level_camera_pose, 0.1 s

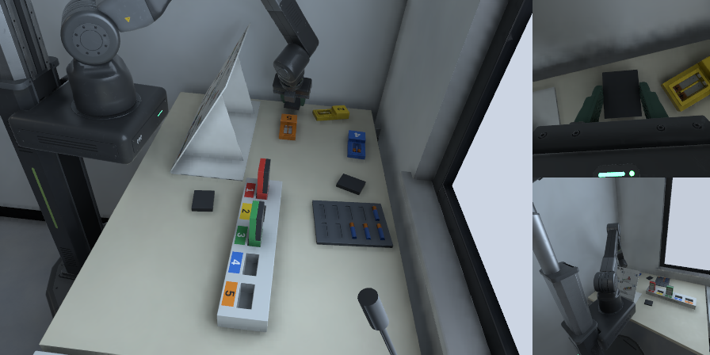R 123 631 1155, 15 81 57, 97 0 -25, 49. Base. Camera 675, 3 64 77, 100 -5 0
R531658539515581557597500475049 B500500500

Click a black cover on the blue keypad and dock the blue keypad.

R536652532514581557597500476039
